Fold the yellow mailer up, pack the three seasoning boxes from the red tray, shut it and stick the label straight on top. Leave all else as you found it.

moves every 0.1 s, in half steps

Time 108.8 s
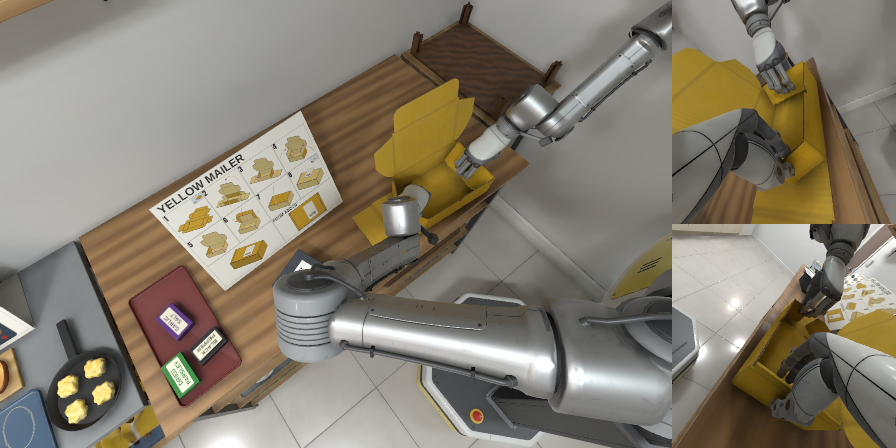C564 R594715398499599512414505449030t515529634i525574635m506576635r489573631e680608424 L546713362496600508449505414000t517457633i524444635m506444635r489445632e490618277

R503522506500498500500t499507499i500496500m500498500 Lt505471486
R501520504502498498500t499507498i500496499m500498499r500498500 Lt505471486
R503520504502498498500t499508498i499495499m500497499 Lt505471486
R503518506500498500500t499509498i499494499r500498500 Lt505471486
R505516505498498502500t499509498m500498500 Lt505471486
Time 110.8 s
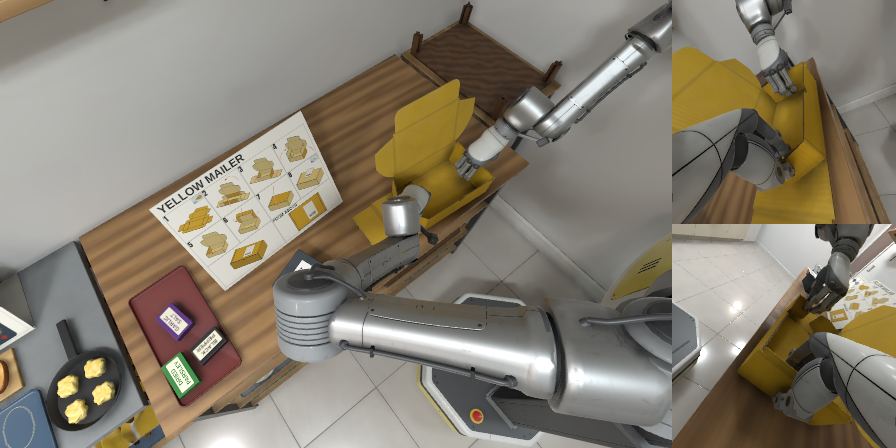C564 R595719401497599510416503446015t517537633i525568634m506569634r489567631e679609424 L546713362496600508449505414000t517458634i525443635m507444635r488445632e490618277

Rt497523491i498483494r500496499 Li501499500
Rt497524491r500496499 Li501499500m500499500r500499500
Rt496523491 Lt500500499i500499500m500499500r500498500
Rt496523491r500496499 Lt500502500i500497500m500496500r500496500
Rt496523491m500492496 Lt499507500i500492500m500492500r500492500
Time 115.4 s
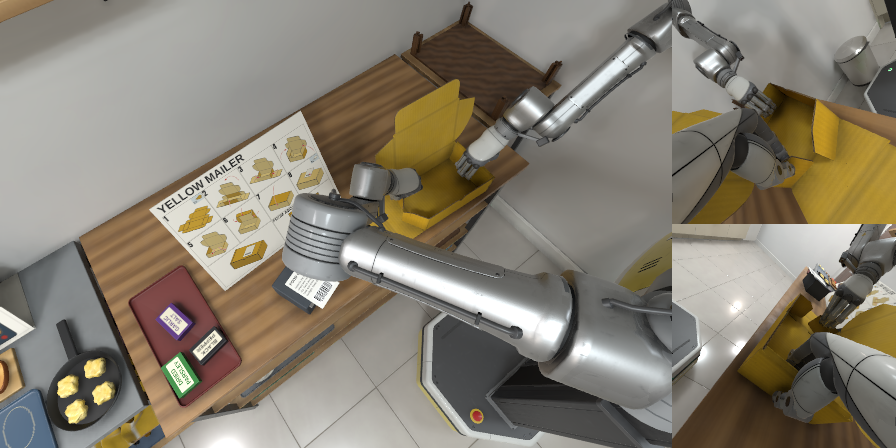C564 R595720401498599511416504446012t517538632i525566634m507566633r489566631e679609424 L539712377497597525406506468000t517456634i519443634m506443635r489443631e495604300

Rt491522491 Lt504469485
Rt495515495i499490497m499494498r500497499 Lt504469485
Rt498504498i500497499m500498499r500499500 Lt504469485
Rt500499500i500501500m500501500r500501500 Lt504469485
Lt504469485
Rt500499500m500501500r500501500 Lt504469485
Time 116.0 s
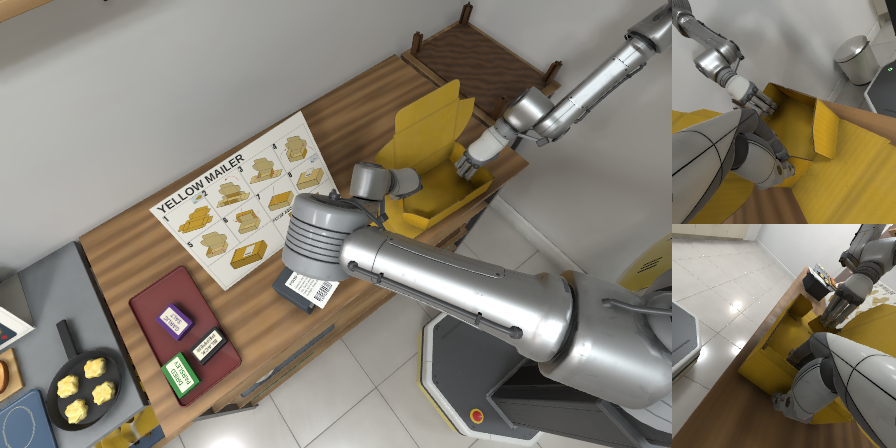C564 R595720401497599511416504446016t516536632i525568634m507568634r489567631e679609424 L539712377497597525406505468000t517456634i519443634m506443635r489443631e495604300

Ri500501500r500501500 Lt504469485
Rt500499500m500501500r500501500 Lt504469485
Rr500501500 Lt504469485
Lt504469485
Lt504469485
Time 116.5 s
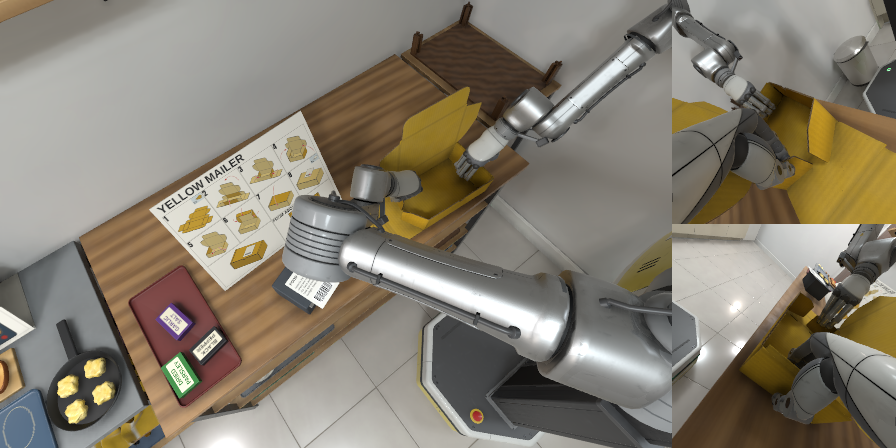C564 R595720401497599511416504446018t516535632i525570635m507570634r489569631e679610424 L540713376497597525406505468000t517456634i520443634m506443635r489442631e495605300

Ri499499499 Lt504469485
Lt504469485
Lt504469485
Rt499496502i500504501m500503501r499499500 Lt504469485
Rt500499502r499496500 Lt504469485
Rt500501501m499502501r500501500 Lt504469485
Rt501504501i500502501m499501501 Lt504469485
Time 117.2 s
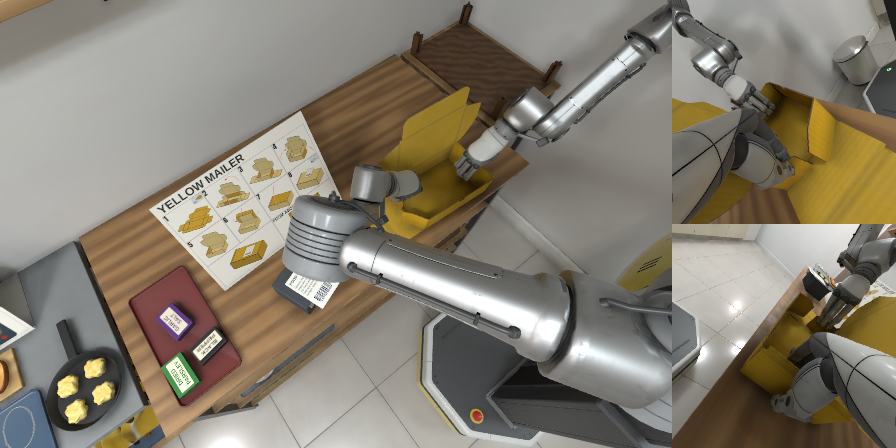C564 R595720401497599511416504446023t516534634i524573635m507572635r488569631e679610424 L540713376497597525406505468000t517456634i520443634m506443635r489442631e495605299

Rt501504500r500501500 Lt504469485
Rt501504500 Lt504469485
Rt501505500 Lt504469485
Lt504469485
Rt500506498i500495499m500498499 Lt504469485
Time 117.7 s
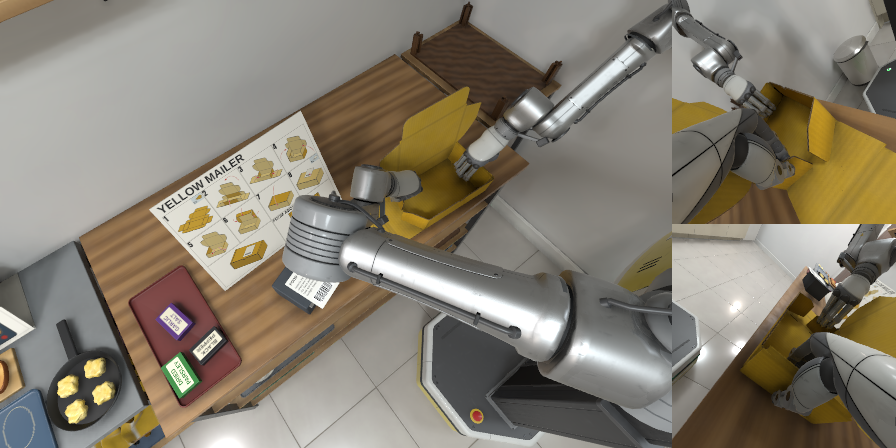C564 R595720401497599511416504446019t517539635i524575636m506573636r488571632e679610424 L540713376497597525406505468000t517456634i520443634m506443635r489442631e495605300

Rt502517493i499488497m500494498r500497499 Lt504469485
Rt503528487i499483495m500491497r500495499 Lt504469485
Rt503527487i499484495m500491497r500495498 Lt504469485
Rt502525488r500495499 L498506498t504470485i502516493
Rt502523489i498486495m500493498 Lt504470485
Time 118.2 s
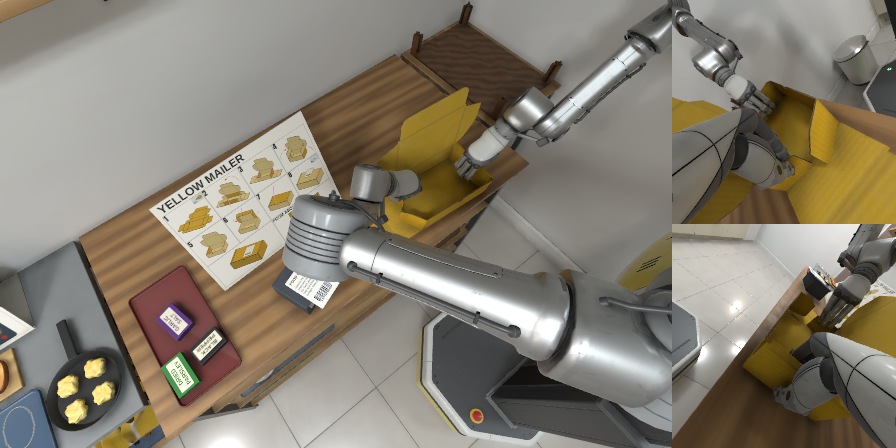C564 R595720401498599511416504446007t518546632i525568634m506569634r488568631e679610424 L539713376497597525406505467000t517456634i520443634m506443635r489443630e495605300

Rt501523489 Lt504470485
Rt501523489r500495499 Lt504470485i498517492r500502499
Rt501523489 Lt504470485
Rt501523489 Lt504470485m500510495
Rt501523489r500495498 Lt504469485i494517492
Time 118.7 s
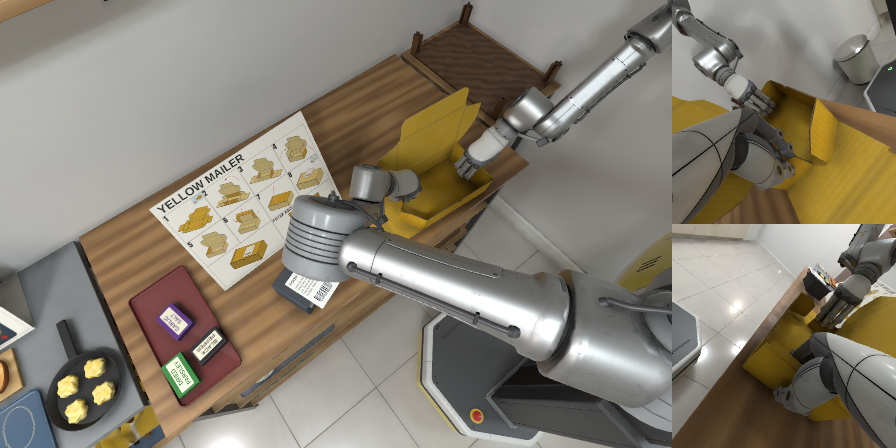C564 R595720401498599511416504446007t518545632i524568634m507568634r488567631e679610424 L539713376497597525406505467000t517457634i528444634m506444635r489443630e495605299

Rt501523489 Lt505469485
Rt501523489 Lt503479492i496512495m499506498r500501500
Rt501523489 Lt501495498i502505498m499502499
Rt501523489 Lt500501500i505501500m499500500r500499500
Rt501523489 Lt500501500i502500500m500499500
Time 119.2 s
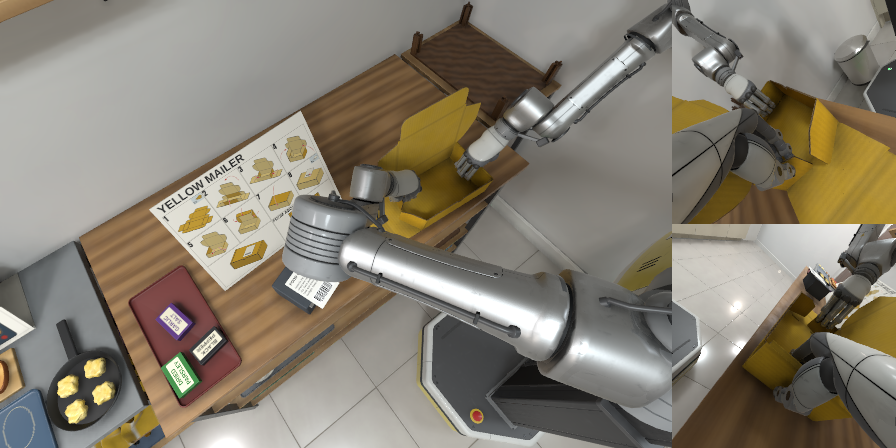C564 R595720401498599511416504446006t518545632i524568634m507568634r488567631e679609424 L539713376497597525406505467000t517459634i527443635m506443635r489443631e495605299

Rt501523489 Li501499500r500498500
Rt500522489 Lt500500499i501498500m501499500
Rt500523489i499486495m499493497 Lt500502499i501496499m500496499r500496500
Rt500523490 Lt499506500i501492500m500492500r500493500
Rt500522490 Lt499506500i499493500
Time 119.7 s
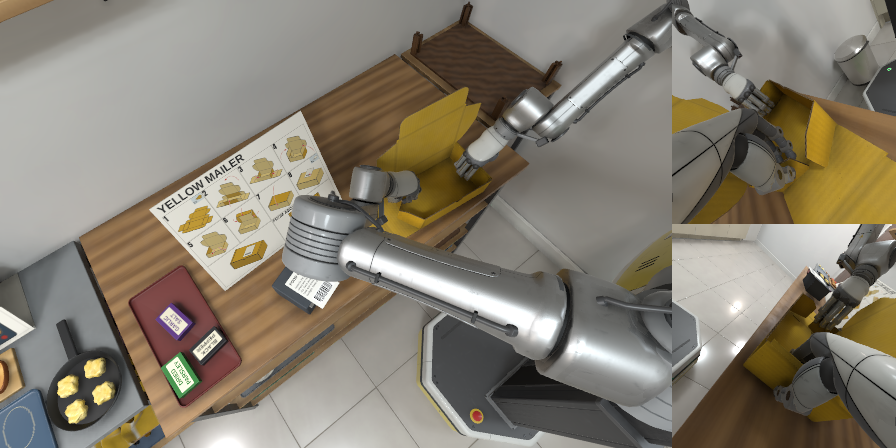C564 R595720401497599511416504446006t518546632i525568634m506568634r488567631e679610424 L539714376497597524406505467005t517461634i528440634m507440635r489439630e495606300

Rt500522490m500493497 Li498496501r500496501
Rt500522490 L502490498t500501500i497499501
Rt499522490 L502460498
Rt499522490 L501438496500496500500t500503500i498497500m500496500r499496500
Rt499522490 L506450485497484496500t499506500i499493500m500493500r499493500
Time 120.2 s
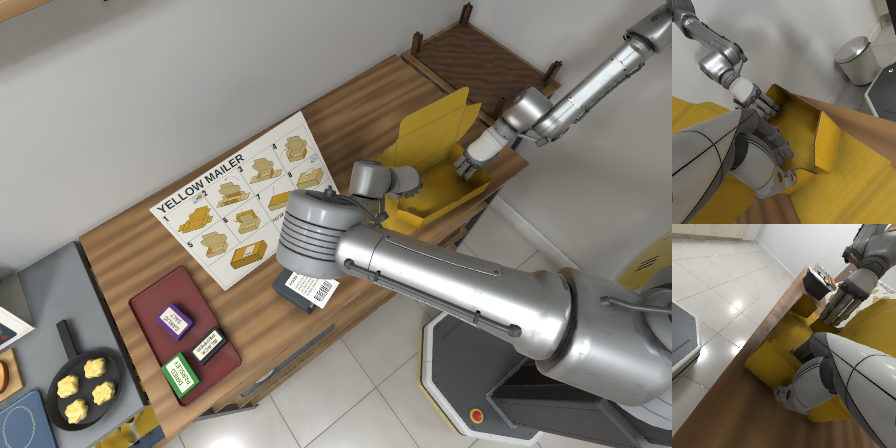C564 R595720401498599511416504446005t518546632i525568634m506568634r488567631e679610424 L539709376497597525406505467016t516466634i526434636m507434635r489434631e494600299

Rt499521490 L510476476495470493500t499507500i500492500m500492500r500492500
Rt499521490 L511488470493464493500
Rt499521490 L513490469493464493500
Rt499521490 L513488471495464493500r500499500
Rt498521490r501495498 L513488469495464493500
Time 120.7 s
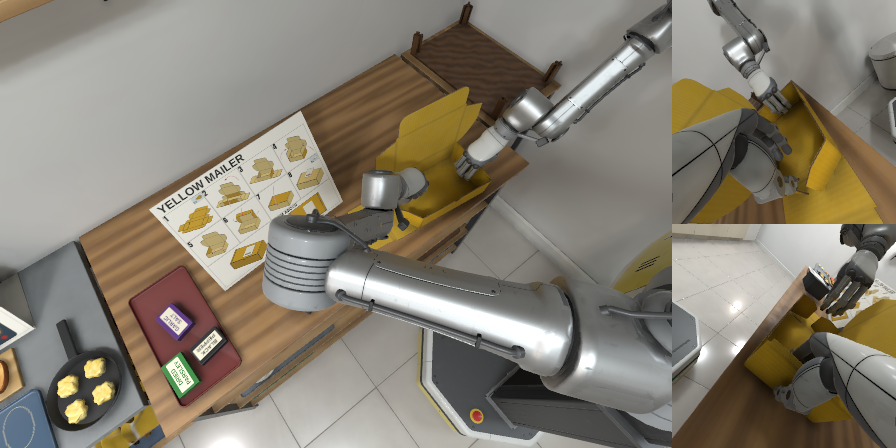C564 R595720401498599511416504446005t518546632i525568634m506568634r488566631e679610424 L542703369496598518421508439031t515473634i525425636m507425635r489425631e490600288

Rt498521490 L511488470495464493500
Rt498521491 L511488470495466493500
Rt498521491 L511488472493466493500
Rt498521491 L510496476495468495500t500498500i500503500m500503500r500503500
Rt498521490 L508520486497482496500t501496500i500506500m500505500r500505500
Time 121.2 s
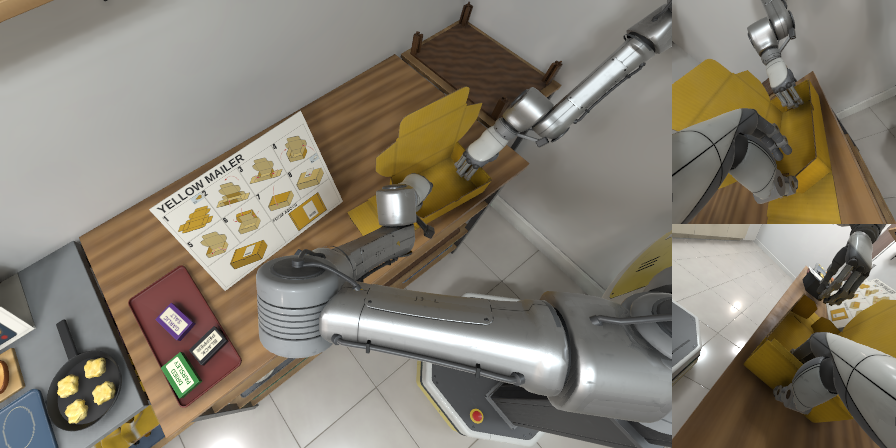C564 R595720401498599511416504446005t518546632i525568634m506567634r489566630e679610424 L544700362498599511442508419032t515473634i525426636m507425635r489425631e488606276

Rt498521490i498485495 L504542497m500505500r500505500
Rt498520491 L501552504500500500500t501497501i500506500m500505500r500505500
Rt498520491 L501546504t500497501i500506500m500505500r500505500
Rt497520491 L500526502t501496500i500506500m500505500r500505500
Rt497520491 Lt501494500i500506500m500505500r500505500
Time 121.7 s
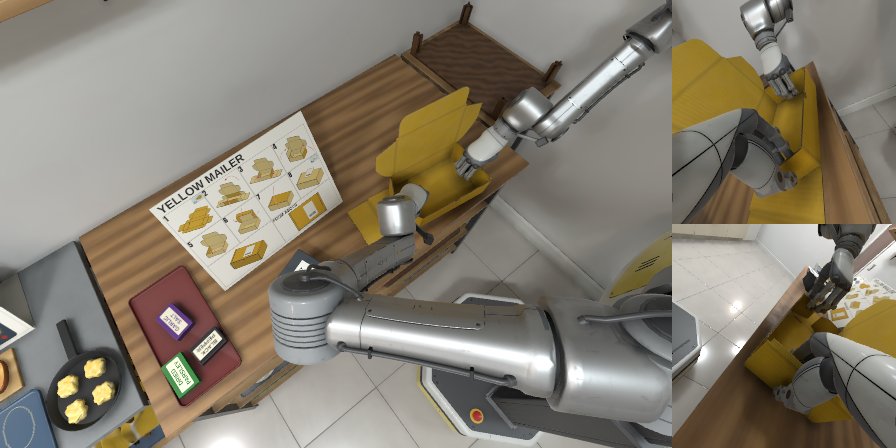C564 R595720401498599511416504446005t518546632i525568635m506567634r489566630e679610424 L545711362498599510447507416016t516467635i525436636m507435635r489434631e490616275

Rt497520491 L502498498t501494500i500506500m500505500r500505500
Rt497520491 Lt501495500i500506500m500506500r500505500
Rt497521491i498484494m500492497 Lt501495500i499506500m500506500r500506500
Rt497520491 Lt501495500m500506500r500506500
Rt497521491 Lt501497500
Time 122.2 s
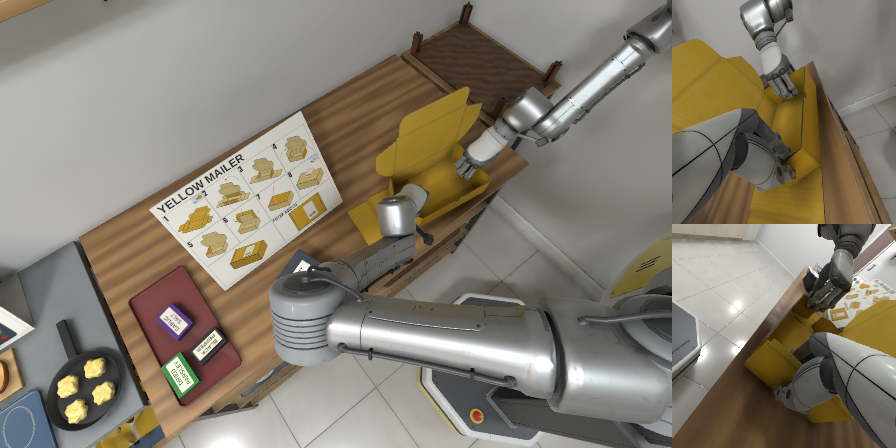C564 R595720401498599511416504446005t518546633i525567635m507567634r489566630e679610424 L545711362498599510447508416001t517460635i525443637m507443636r489442632e490617275

Rt497521491 Lt501491497i499508497m500502498r500506500
Rt497521490 L502500500500502500500t502479491i497514494m499505496
Rt497521490 L500502502498504500500t504468485i496519491m499507495r500506498
Rt497521490 L501500504498506502500t504468484r500506497
Rt497521491 L501500506498506502500t504468485i496519491m500507497r500507497
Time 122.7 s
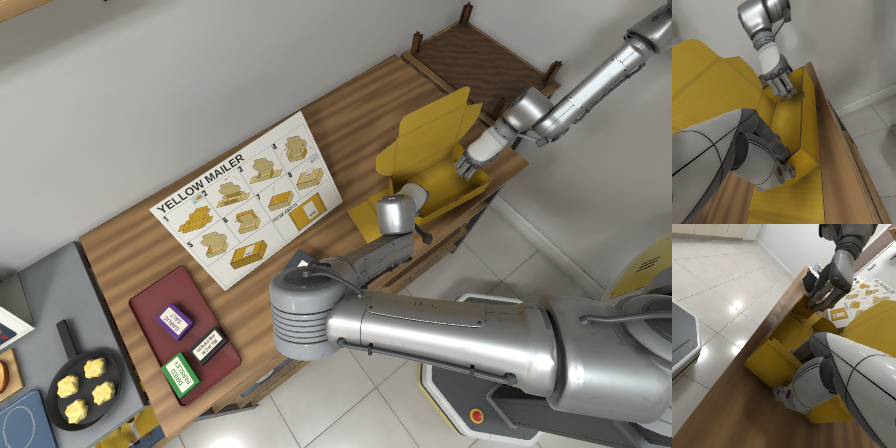C564 R595720401498599511416504446005t518546633i525567635m507567634r489566630e679610424 L544712363498600509444507417000t517459634i522445636m506445634r489447632e490615277

Rt497521491 L503502504498506500500t503469485r500506497
Rt497521491 L503504504498506500500t503469485
Rt497521490 L502512500t503468485i494518492m499506497
Rt496521490 L502518498t503468485i494517492
Rt496521490 L500520498t503468485
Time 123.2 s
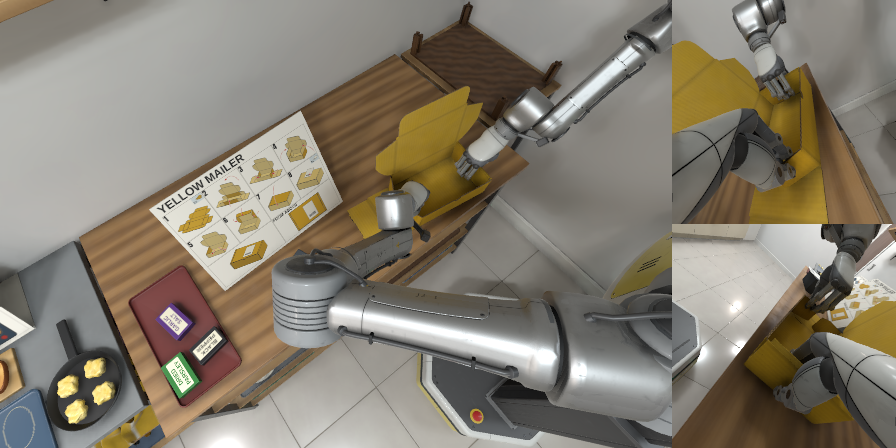C564 R595720401498599511416504446005t518546633i525567635m507567634r489565630e679610424 L545712364497600509441506420000t517459634i526446636m507446634r488447632e490613280

Rt496521491 L500518498t504468485i495518491m499507496r500505498
Rt496522490r500497499 Lt504468485i497519491
Rt497523490 Lt504468485
Rt497524489 Lt504468485
Rt497524489 Lt504468485r501506497
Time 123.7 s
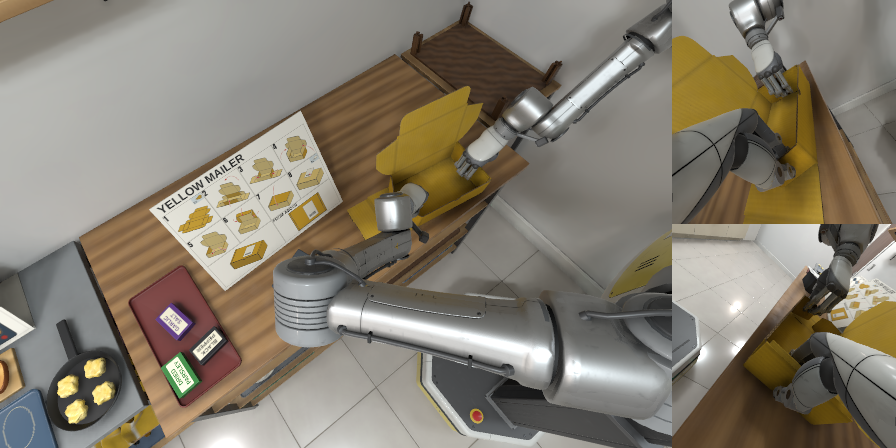C564 R595720401498599511416504446004t518545633i525566634m506565634r489564630e680610424 L545714364498600508441505419000t517459634i525446636m505446634r488447632e490615280

R502498498t496523489 L504496497t504468485
Rt496523489 Lt504468485
Rt496523489 Lt504468485r500505498
Rt496523489 Lt504468485
Rt496523489 Lt504468485
Rt496522490i498487495m500495498r500498500 Lt504468485
Rt495516494i499491497m500497499r500499500 Lt504468485
